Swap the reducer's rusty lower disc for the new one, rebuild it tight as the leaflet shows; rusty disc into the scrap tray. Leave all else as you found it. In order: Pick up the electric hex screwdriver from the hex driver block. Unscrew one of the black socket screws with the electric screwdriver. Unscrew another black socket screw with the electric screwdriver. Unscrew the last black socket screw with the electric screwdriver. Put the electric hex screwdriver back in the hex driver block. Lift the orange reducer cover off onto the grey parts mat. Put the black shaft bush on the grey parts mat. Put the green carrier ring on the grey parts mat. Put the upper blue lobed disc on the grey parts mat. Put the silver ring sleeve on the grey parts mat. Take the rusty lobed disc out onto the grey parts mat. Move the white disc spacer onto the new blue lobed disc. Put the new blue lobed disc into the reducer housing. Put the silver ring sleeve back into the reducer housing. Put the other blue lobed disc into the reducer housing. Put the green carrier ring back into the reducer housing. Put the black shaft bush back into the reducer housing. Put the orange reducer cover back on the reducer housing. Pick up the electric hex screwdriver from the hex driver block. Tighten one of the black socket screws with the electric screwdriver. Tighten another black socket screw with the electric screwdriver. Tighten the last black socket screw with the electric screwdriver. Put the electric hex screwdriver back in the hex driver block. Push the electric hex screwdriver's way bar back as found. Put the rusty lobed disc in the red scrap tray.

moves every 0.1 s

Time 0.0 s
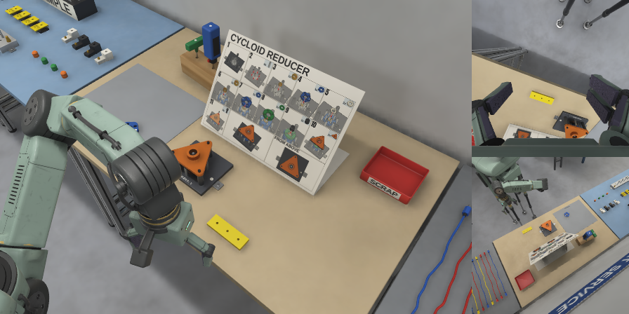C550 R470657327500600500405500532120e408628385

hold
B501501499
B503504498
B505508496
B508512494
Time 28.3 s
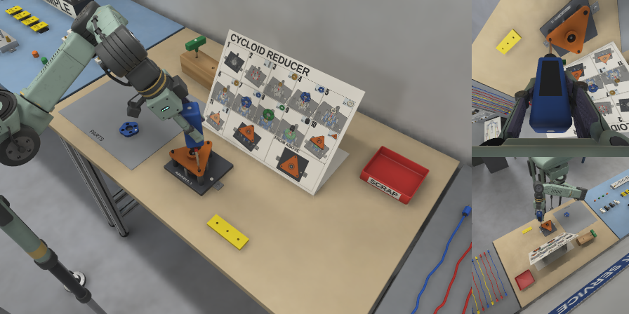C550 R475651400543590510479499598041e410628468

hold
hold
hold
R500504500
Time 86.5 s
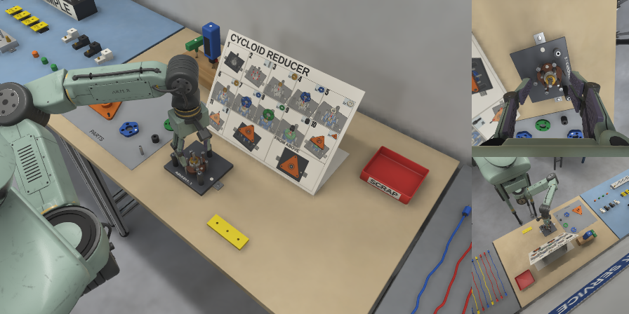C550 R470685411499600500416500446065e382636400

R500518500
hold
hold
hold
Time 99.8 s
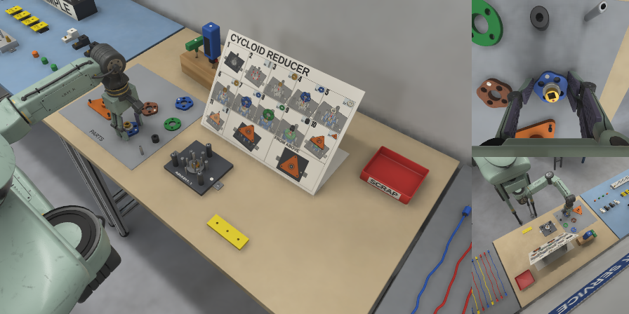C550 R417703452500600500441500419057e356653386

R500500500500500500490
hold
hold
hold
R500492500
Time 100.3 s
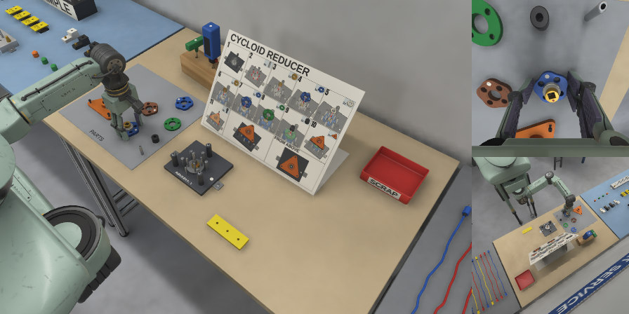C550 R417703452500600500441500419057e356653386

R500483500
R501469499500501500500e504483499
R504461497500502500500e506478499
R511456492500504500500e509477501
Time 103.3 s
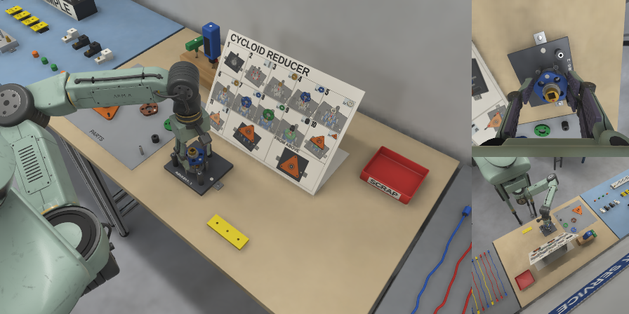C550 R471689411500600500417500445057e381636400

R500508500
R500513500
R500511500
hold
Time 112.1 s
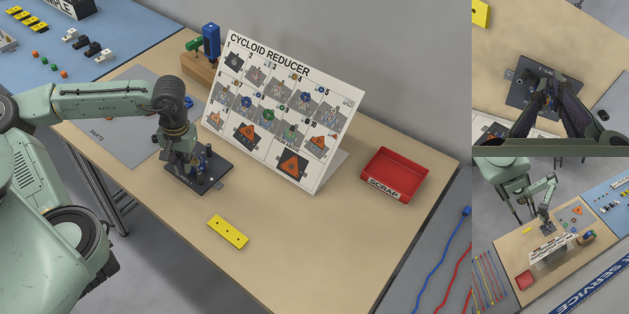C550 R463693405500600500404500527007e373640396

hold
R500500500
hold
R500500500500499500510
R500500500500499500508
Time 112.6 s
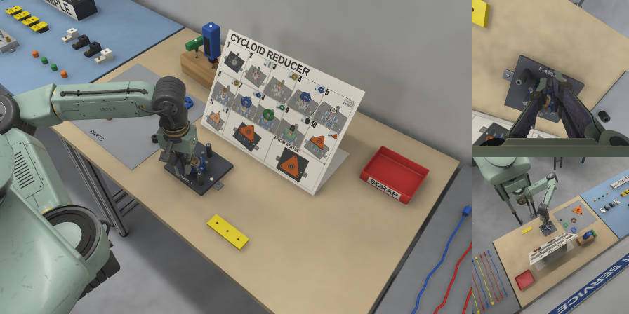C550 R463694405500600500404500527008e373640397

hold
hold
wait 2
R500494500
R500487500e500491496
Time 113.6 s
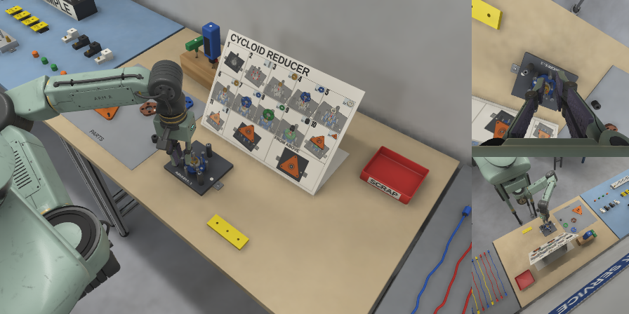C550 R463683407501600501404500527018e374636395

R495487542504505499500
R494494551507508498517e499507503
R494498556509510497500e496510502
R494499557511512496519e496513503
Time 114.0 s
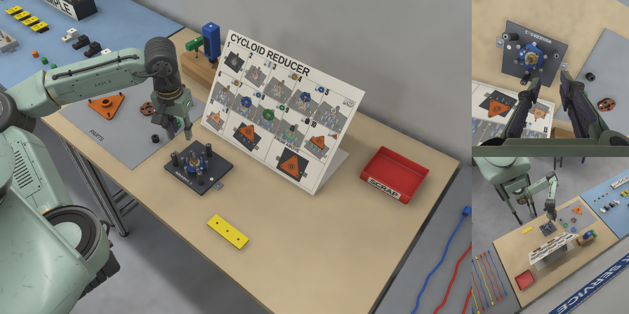C550 R461679423503600507406500535034e374638396

R494500557511513495500e495516503
R493500557511513495516e495516503
R494500557511512495500e497517504
R494500558511512494516e498519505
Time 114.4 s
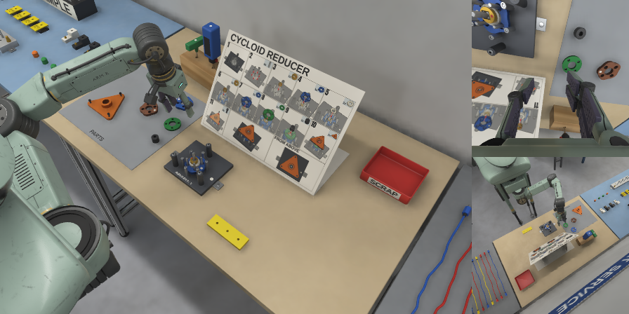C550 R458679450514597521415500553060e373645398

R494501557510512493500e499521506
R494503556510512493500e500521506
R495513552509511493500e500525506
R496524547509510493500e499531506
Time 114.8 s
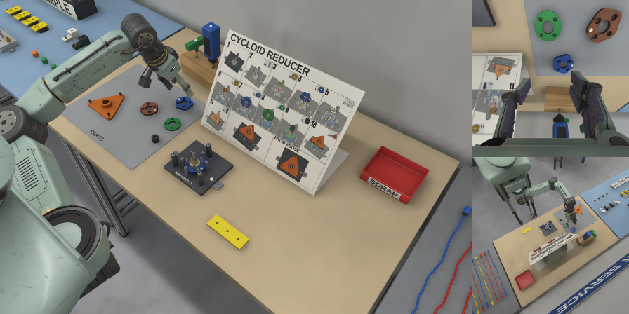C550 R456680472527592529426501567069e373654401

R497536534507508495500e496533503
R498541520504505497500e495529500
R499534509
R500520502
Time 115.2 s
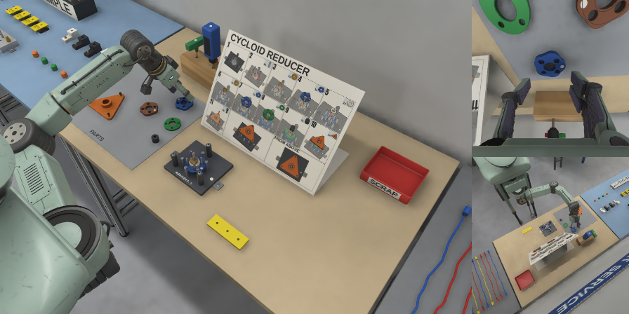C550 R455695482534589531432501573069e372665402

R501509499501500500500
hold
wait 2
R499500500
R499502500
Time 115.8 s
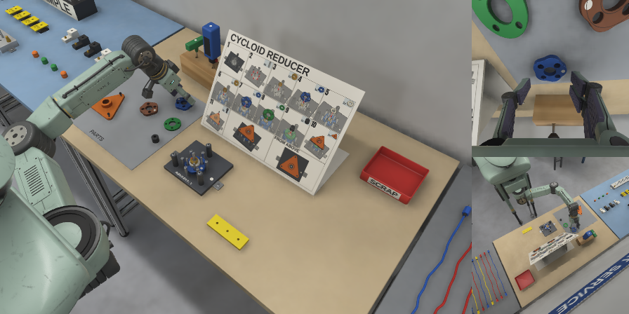C550 R455697482534588532432500573069e372667402

R499508500
R500512500
R500509500
R500504500
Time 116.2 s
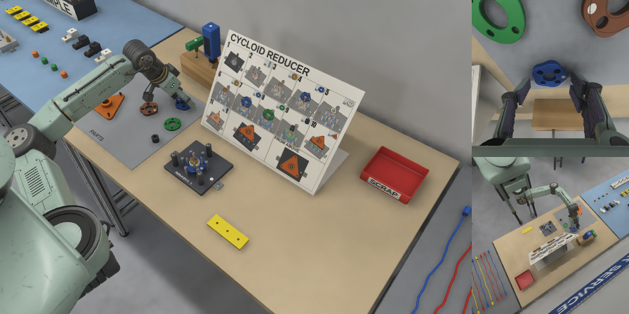C550 R455701482534588532432500573069e371669401

R500501500
R500501500500500500460
R500500500500500500460
R500500500500500500460
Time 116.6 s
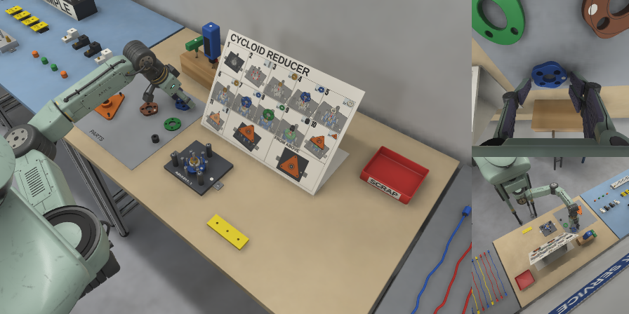C550 R455701482534588532431500573064e371669401

R500500500500500500460
R500500500500500500460
R500500500500500500490
R500500500500500500490
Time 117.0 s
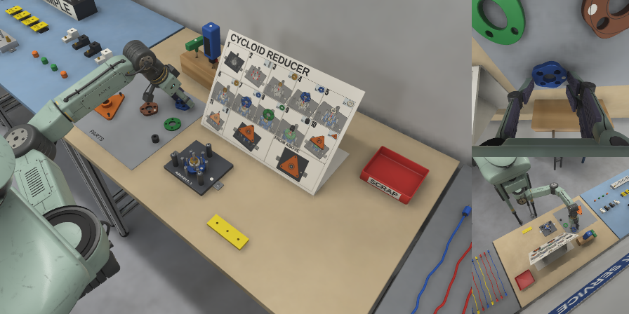C550 R455701482534588532432500573057e371669401

R500500500500500500490
hold
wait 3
R500493500
R500483499e501488500
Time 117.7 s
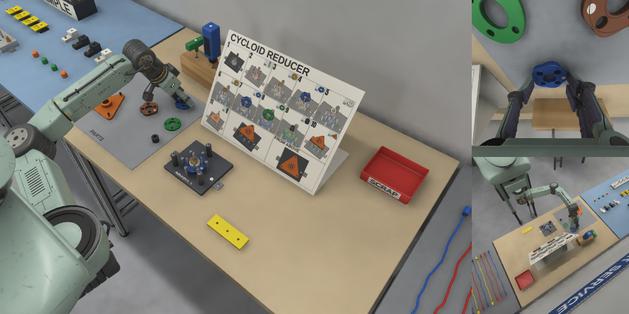C550 R455700482534588532431500573057e371669401

R500467498e503480501
R501456495e503476500
R504452484e500474497
R506460471
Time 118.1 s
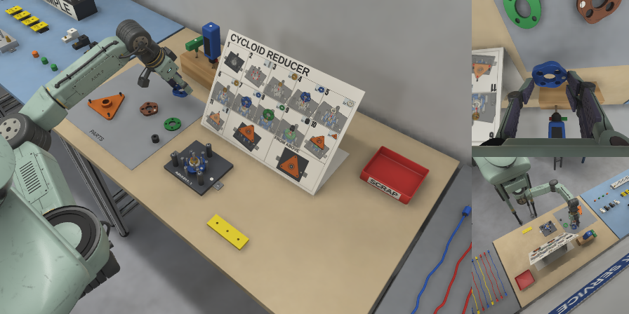C550 R456682478534588532431500573057e372659401

R508473460
R510485453
R511495449e485494487
R511499447e485495487
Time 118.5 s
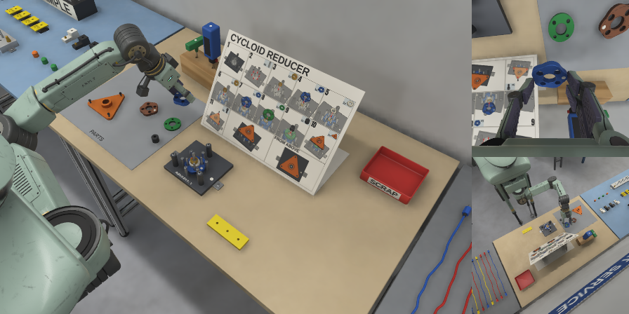C550 R460676458534588533431499573057e367655396

R511500447e487495488
R511500447e490496490
R511501447e491496491
R511501446e493494492
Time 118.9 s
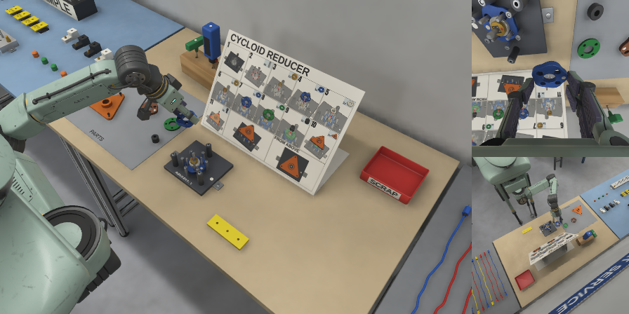C550 R464676436534588533431499573057e362653392

R511502448e495493494
R511504448e497492495
R509509457
R507514467
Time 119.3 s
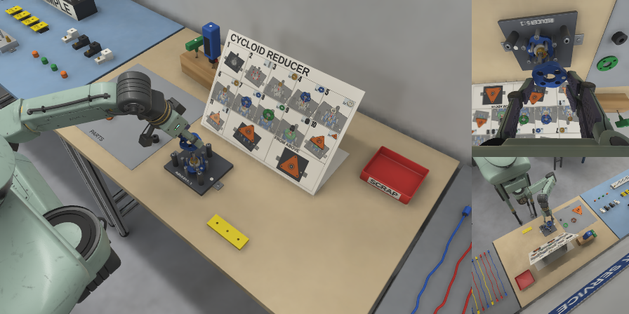C550 R468679417534588533431499573057e361650389

R505522482
R502526493
R500517499
R500507500
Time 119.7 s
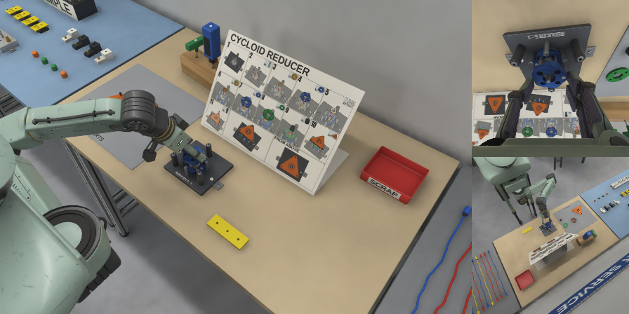C550 R469687414534588532432500573057e360654390

R500500500
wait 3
R501500501
R501501501
R500503501
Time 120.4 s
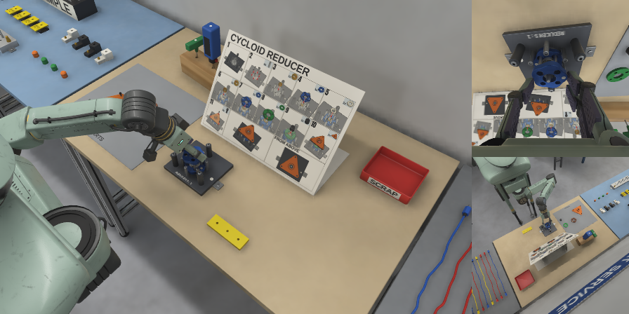C550 R469687414534588532432500573057e360654390

R500506500e497500498
R500509500
R500511500
R500511500
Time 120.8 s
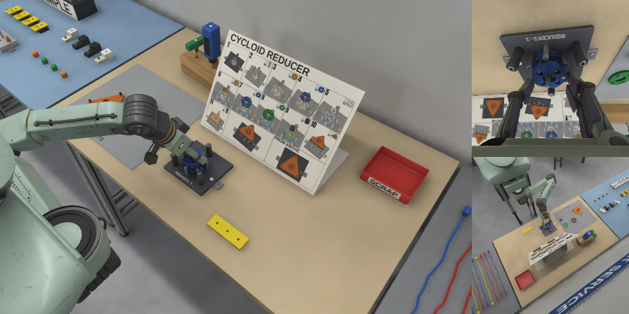C550 R469690414534588532431500573057e360654390

R500508500
hold
hold
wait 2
R500500500500500500510
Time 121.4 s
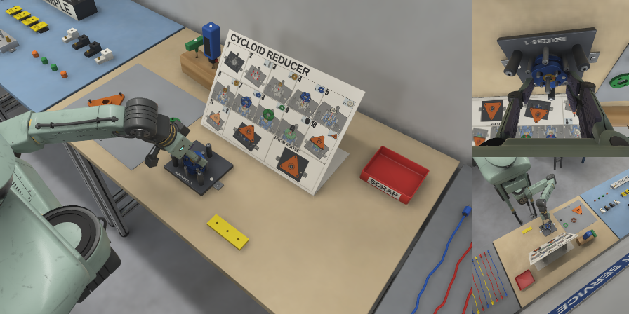C550 R469692414534588532431500573057e360656390

R500500500500500500508
hold
hold
hold
hold
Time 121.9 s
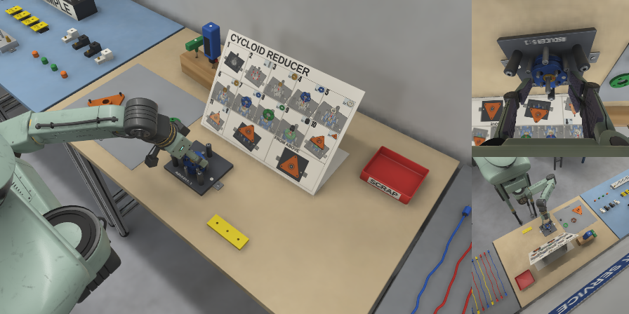C550 R469692414534588532431500573065e360656390

R500494500
R500487500
R500478500
R499472502
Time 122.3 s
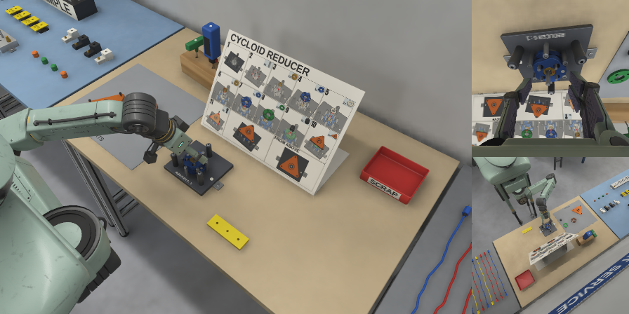C550 R469687414534588532431500573065e360654390

R495472511499498501500e503484498
R489477523498496503500
R483486536495490505500
R479494544491485507500
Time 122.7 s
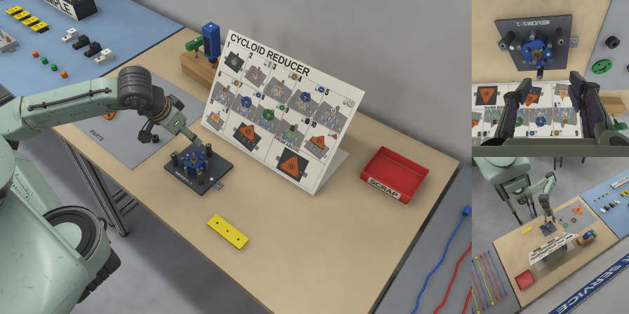C550 R465678423528591531427500568065e362648390

R477499548489482509500e516481508
R476500550488481509503e520481510
R476503550488480508503e522485512
R477508547487480507500e523493515
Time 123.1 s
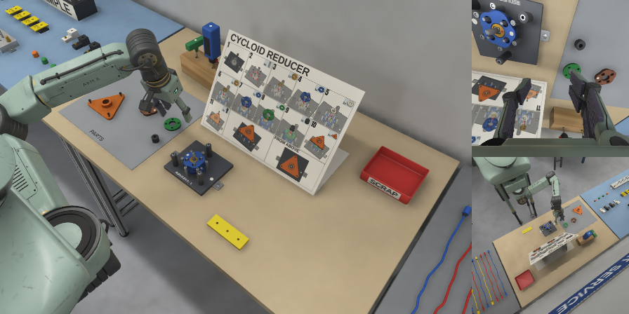C550 R456677440513597521413501550067e370642394

R479520541487480506500e522501517
R483533534487481505500e520509518
R489544522490485504500e513516515
R495546511494490503500e506518510
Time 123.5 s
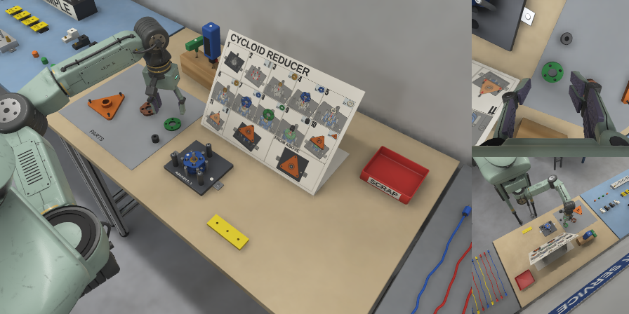C550 R448689457501600502403501523068e377645401

R498535503
R499520501
R500508500
hold
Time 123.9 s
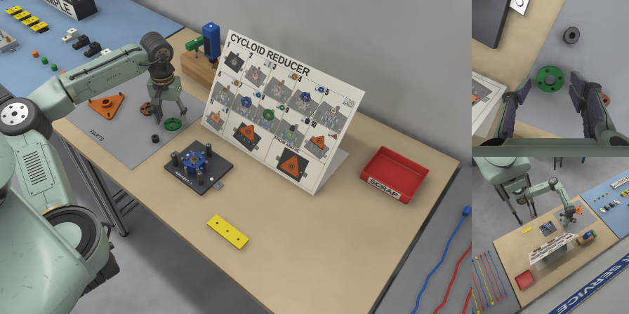C550 R448699458500600500402500519068e377649402

hold
hold
R500501500
R499502500
R499506500
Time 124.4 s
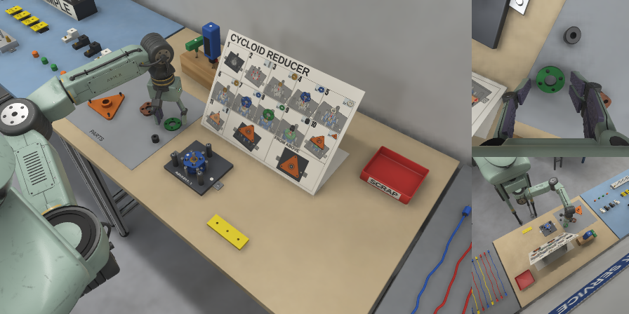C550 R448700458500600500402500519068e377649402

R500509500
R501508500
hold
hold
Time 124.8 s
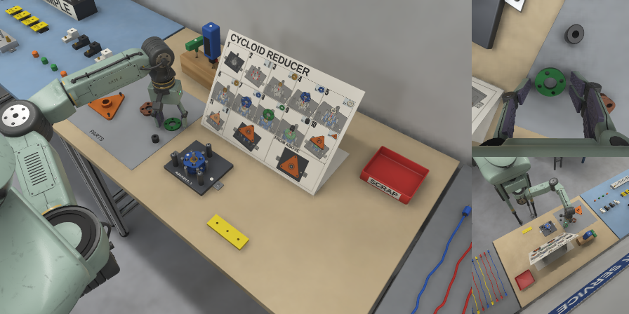C550 R448703458500600500402500519068e377651403

R500500500500500500460
R500500500500500500460
R500500500500500500460
R500500500500500500460
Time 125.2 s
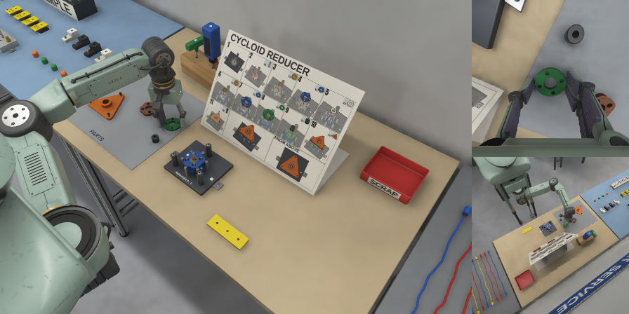C550 R448703458500600500402500519056e377651403

R500500500500500500460
R499500500500500500490
R499500500500500500490
R500500500500500500490
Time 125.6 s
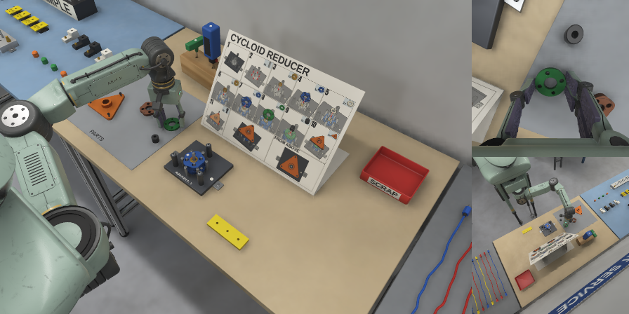C550 R448703458500600500402500519052e377651402

hold
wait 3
R500492500
R500482499
R501466498e503484497
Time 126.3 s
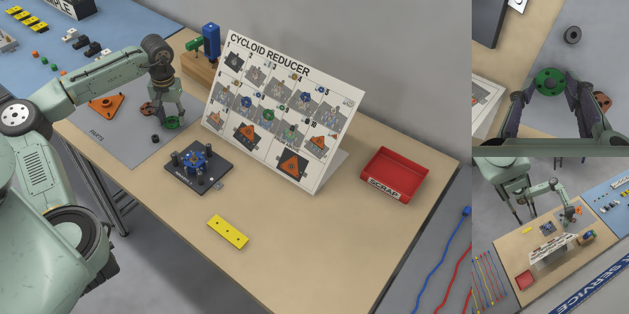C550 R448699458500600500402500519052e377650402

R503456494e506476496
R508454483e505476495
R513461472e503479494
R518475462e500483493
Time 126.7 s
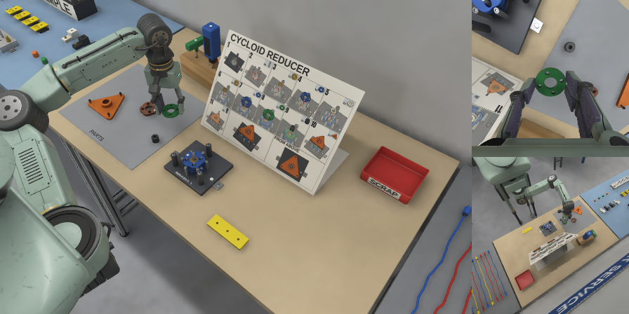C550 R451682451500600501402500519052e379640400

R522487455499500500500e499487494
R524496452e500491496
R525499450e501492497
R524502450e503493498
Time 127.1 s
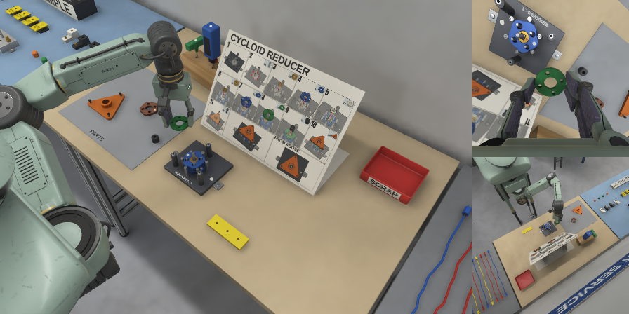C550 R460678432500600501402499519052e379635398

R524503451e505493500
R520509459e506497502
R516515468e505500503
R508522483e501507504
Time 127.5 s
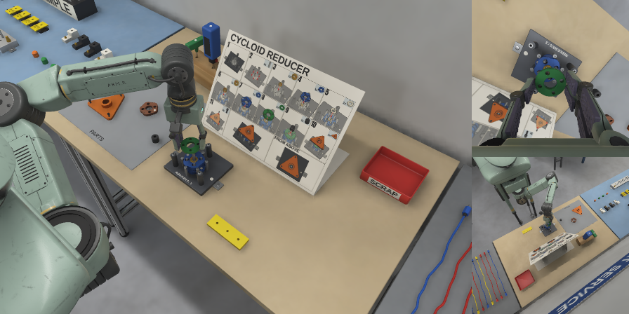C550 R468681416500600501402499519052e381633398

R503525494e498510504
R501518499
R500507500
hold
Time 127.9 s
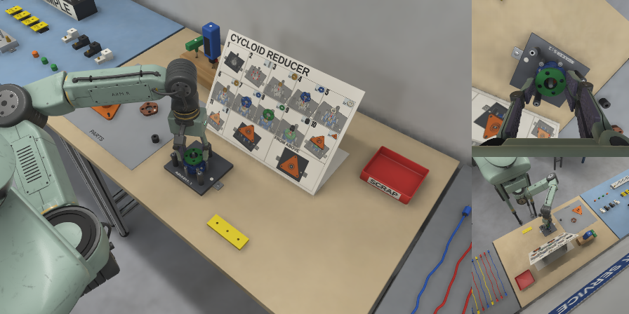C550 R469689413500600500402500519052e380636399

hold
hold
R500500501
R501501501
R501505501
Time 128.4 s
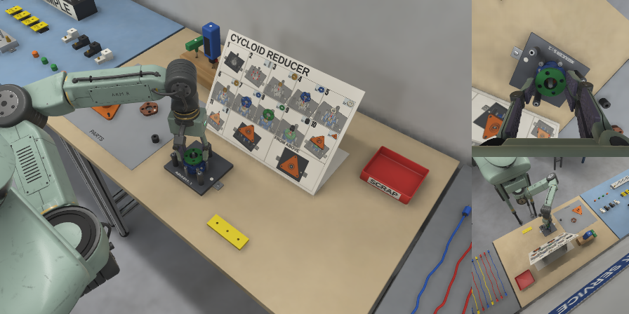C550 R469689413500600500402500519052e380636399

R500509500
R500508500
R500504500
hold
hold
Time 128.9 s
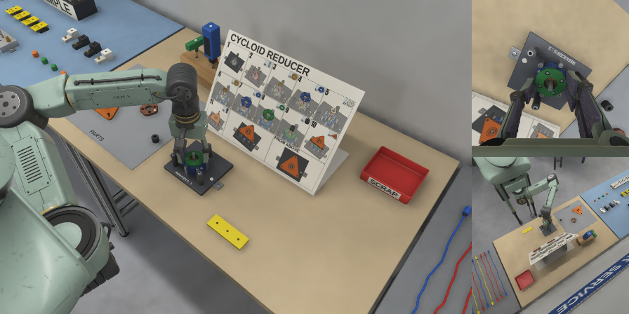C550 R469691413500600500402500519052e380637400

R500500500500500500510
hold
hold
hold
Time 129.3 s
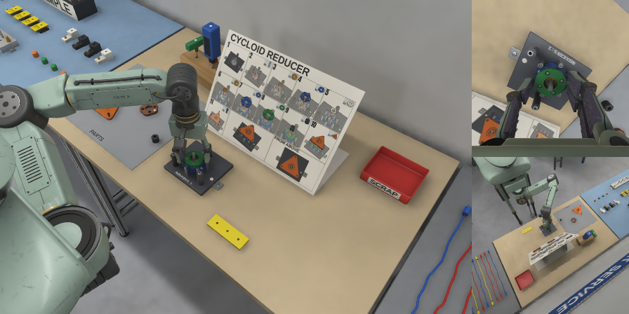C550 R469691413500600500402500519059e380637400

hold
hold
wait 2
R500486500
R498472501500501500497
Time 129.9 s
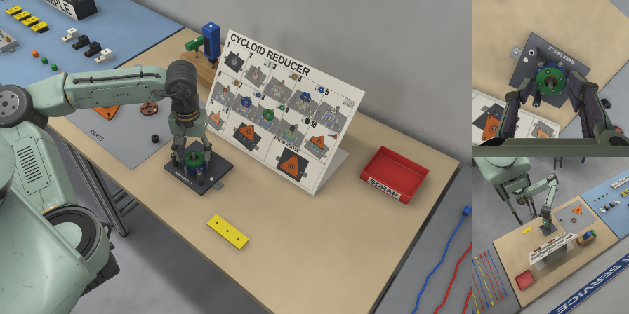C550 R469690413500600500402500519062e380637400

R490470508500502500500e495490492
R480477517500505500491e489496491
R470487527500511500500e482507492
R462494533500516500489e479516493
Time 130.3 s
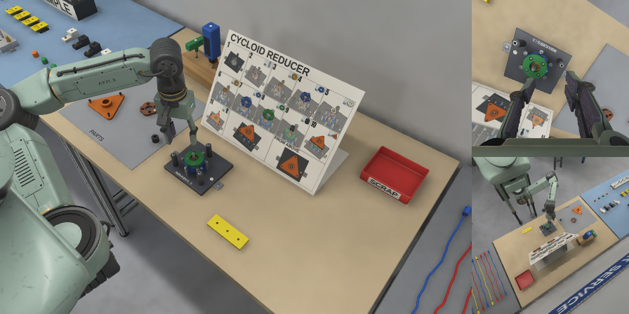C550 R460679421500600500405500530051e376636396

R458499536500519500500e478519493
R458502536500519500492e481519494
R459510535500520501500e482512491
R463521531501519501500e484507489
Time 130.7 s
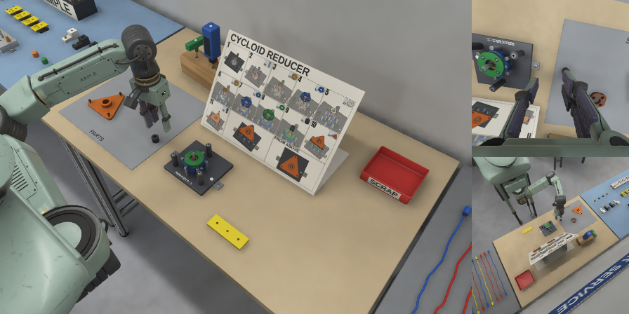C550 R443682436501600499416501555041e368643393

R473532523501515501500e486512492
R483539514501510501500e489520497
R494533506500505500500e494517500
R498521502
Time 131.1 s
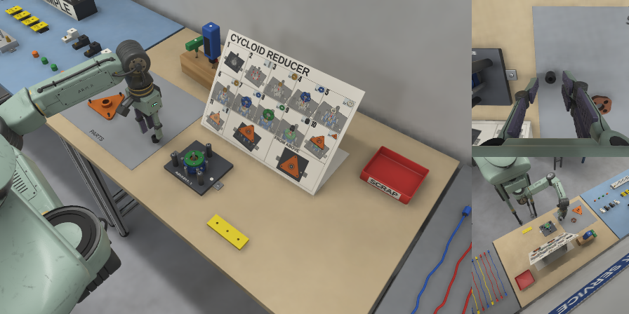C550 R437695441501600499424501565041e363649391

R500508500
R500502500501500501500
hold
hold
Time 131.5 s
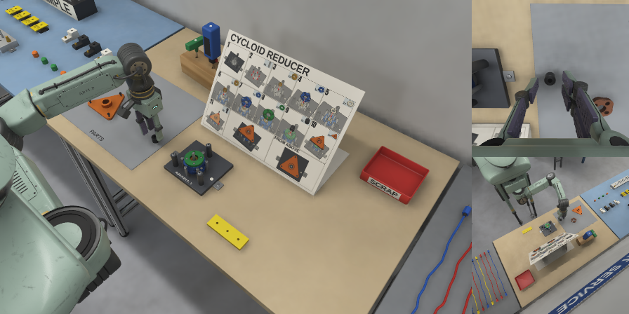C550 R437696441500600500424500565041e363650392

R500501499
R500503499
R500508499
R500512500
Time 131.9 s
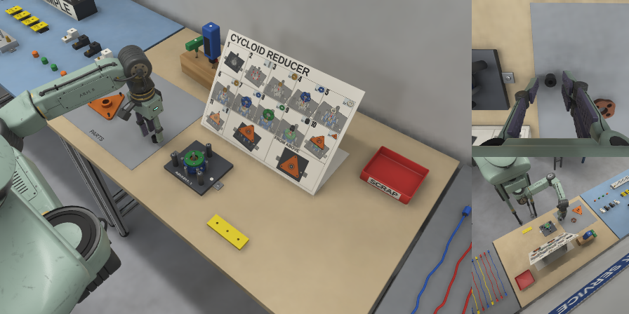C550 R437698441500600500424500565041e363651392

R500510500
hold
R501501500
R500500500500500499460
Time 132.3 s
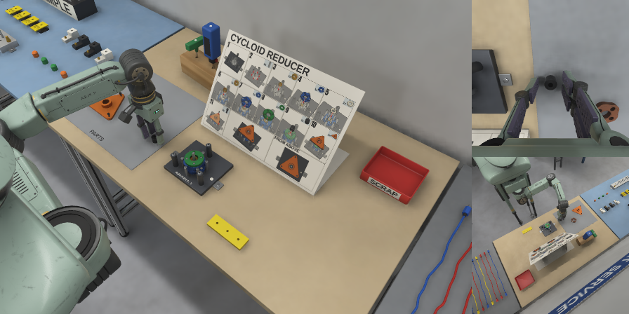C550 R437700441500600500424500565041e362652392

hold
R500500500500500500500
hold
hold
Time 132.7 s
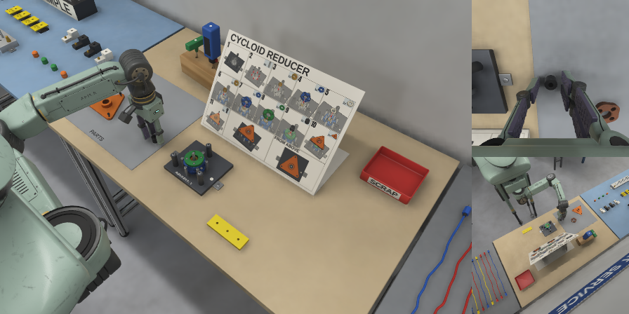C550 R437701441500600500424500565035e362653392

hold
hold
hold
hold
